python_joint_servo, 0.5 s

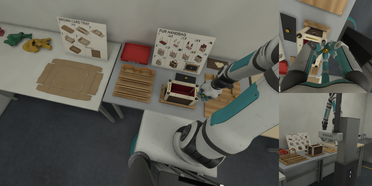R joints 20 17 139 -1 23 -162, 378 -114 202, 0 -1 -100, -80 60 0, 15, tips 0 -14 147, 14 -5 146, 9 13 146, -10 13 147, -15 -4 146. Torso joints 874. Base. Camera -2 201 938, 38 9 -92, 24 -97 0
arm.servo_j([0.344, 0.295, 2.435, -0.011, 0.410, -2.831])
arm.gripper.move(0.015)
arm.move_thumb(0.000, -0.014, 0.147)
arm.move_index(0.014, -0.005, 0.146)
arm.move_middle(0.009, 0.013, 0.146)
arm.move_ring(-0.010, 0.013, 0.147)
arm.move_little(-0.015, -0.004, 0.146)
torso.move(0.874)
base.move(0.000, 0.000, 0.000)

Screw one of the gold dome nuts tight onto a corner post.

arm.servo_j([0.309, 0.278, 2.437, 0.005, 0.432, -2.914])
arm.gripper.move(0.000)
arm.move_thumb(0.000, 0.006, 0.134)
arm.move_index(-0.010, 0.006, 0.129)
arm.move_middle(-0.007, -0.008, 0.129)
arm.move_ring(0.008, -0.008, 0.128)
arm.move_little(0.012, 0.001, 0.128)
